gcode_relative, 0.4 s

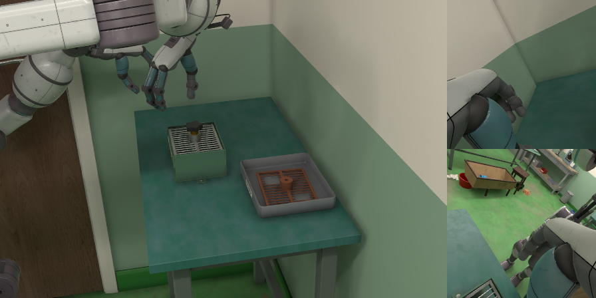R 635 58 1024, 0 1 -100, -87 -50 -1, 74, tips 21 10 153, 30 105 154, 6 105 155. L 562 359 961, 33 6 -94, -81 -50 -32, 50, tips 21 -23 153, 30 -94 155, 5 -93 154. Base. Camera 553 -1256 1579, 13 87 -48, 98 -17 -4

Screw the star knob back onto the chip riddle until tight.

T1 G91 G1 X-15.8 Y-15.2 Z6.6 A0.1 B0.0 C4.8 S75.1
T2 G91 G1 X0.0 Y0.0 Z0.0 A0.0 B0.0 C0.0 S49.7
